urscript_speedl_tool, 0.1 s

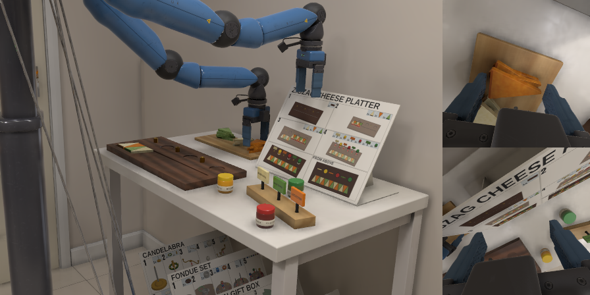R 272 248 1598, 0 100 0, 30 0 -95, 94. L 133 467 1823, 0 100 1, -69 0 -72, 85. Base. Camera 520, 1 26 96, 100 -2 0

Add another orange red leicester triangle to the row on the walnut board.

speedl(in_tool([0.000, 0.000, 0.000, 0.00, 0.00, 0.00]), a=5) # right
rq_move(0) # right
speedl(in_tool([0.000, 0.000, 0.003, -0.01, 0.00, 0.03]), a=5) # left
rq_move(63) # left
set_base([0.000, 0.000, 0.00])
